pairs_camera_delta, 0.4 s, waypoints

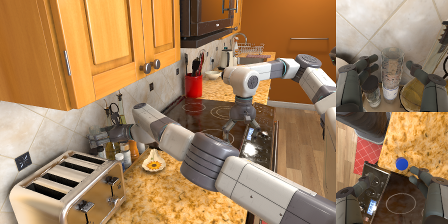R 275 107 904, 4 93 38, -100 3 3, 78, tips 0 -48 145, 12 47 146, -12 46 146. L -281 87 947, -90 9 44, 38 -36 85, 60, tips 0 40 145, 12 -38 147, -12 -38 147. Camera 610, -4 -93 -38

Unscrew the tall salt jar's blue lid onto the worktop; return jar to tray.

R: position x=+0 y=+0 z=+0 grip=+1 thumb thumb_x=+0 thumb_y=+0 thumb_z=+0 index index_x=+0 index_y=+0 index_z=+0 middle middle_x=+0 middle_y=+0 middle_z=+0 | L: position x=+58 y=-23 z=-35 rotation rx=+0.1 ry=-0.2 rz=+0.2 grip=+1 thumb thumb_x=+0 thumb_y=+1 thumb_z=+0 index index_x=+0 index_y=-1 index_z=+0 middle middle_x=+0 middle_y=+0 middle_z=+0
